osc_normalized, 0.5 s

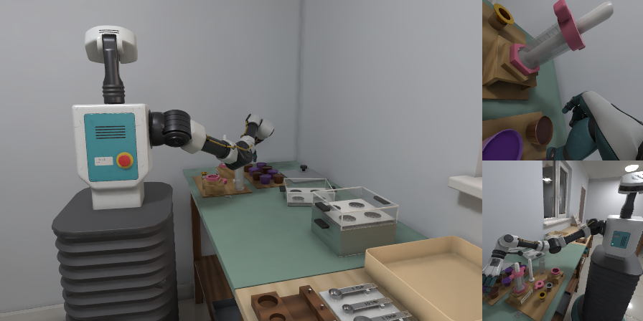R 621 -524 78, 39 -15 -91, 59 80 13, 45, tips 15 5 124, 15 88 126, 6 44 75, -10 41 66, -21 39 60. Base. Camera -1122 -213 521, 96 -15 -25, -16 -99 -1

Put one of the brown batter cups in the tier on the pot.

[-0.013, 0.001, -0.043, 0.000, 0.000, 0.000, 0.06, 0.000, 0.007, 0.000, 0.000, -0.007, 0.000, 0.000, 0.000, 0.000, 0.000, 0.000, 0.000, 0.000, 0.000, 0.000, 0.000, 0.000, 0.000]
